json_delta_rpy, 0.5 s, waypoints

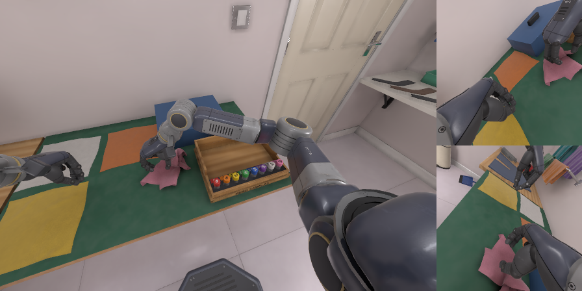R 486 71 98, 0 0 -100, 26 97 0, 38, tips 15 20 124, 23 73 125, 7 73 126, -10 40 67, -22 39 60. L 461 290 158, 0 -1 -100, -98 22 0, 0, tips 16 -44 124, 23 -54 125, 6 -51 125, -10 -41 61, -21 -40 55. Base. Camera 110 -24 552, 66 -21 -72, -31 -95 0

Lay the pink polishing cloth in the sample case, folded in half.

{"right": {"position": {"x": -19.5, "y": 17.8, "z": -27.1}, "rotation": {"roll": 0.2, "pitch": -0.1, "yaw": 11.9}, "thumb": {"thumb_x": 0.1, "thumb_y": -0.5, "thumb_z": 0.0}, "index": {"index_x": -0.3, "index_y": -0.1, "index_z": 0.2}, "ring": {"ring_x": 0.0, "ring_y": 0.1, "ring_z": 0.0}, "little": {"little_x": 0.7, "little_y": -0.2, "little_z": -0.3}}, "left": {"position": {"x": 0.0, "y": 0.1, "z": 0.1}, "grip": 0.01, "thumb": {"thumb_x": -0.6, "thumb_y": -3.8, "thumb_z": -1.3}, "index": {"index_x": -0.4, "index_y": 1.7, "index_z": -0.6}, "middle": {"middle_x": 0.6, "middle_y": 2.6, "middle_z": -1.4}, "ring": {"ring_x": -0.2, "ring_y": -0.2, "ring_z": 0.0}, "little": {"little_x": 0.5, "little_y": 0.0, "little_z": -0.3}}}
